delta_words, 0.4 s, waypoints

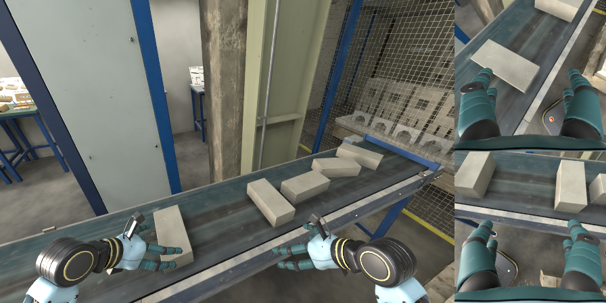R 189 493 309, -40 71 58, 83 0 56, 112, tips 19 -66 131, 19 66 131, -19 66 131, -19 -66 131. L -193 493 308, 40 71 58, 83 0 -56, 112, tips 19 66 131, 19 -66 131, -19 -66 131, -19 66 131. Base. Head 0 31. Camera 1003, 0 52 85, 100 0 0

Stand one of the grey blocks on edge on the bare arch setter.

R left 1 up 1 near 1 tipaway 0t500500500i500500500m500500500r500500500 L left 1 near 1 tipaway 0t500500500i500500500m500500500r500500500 B548481604
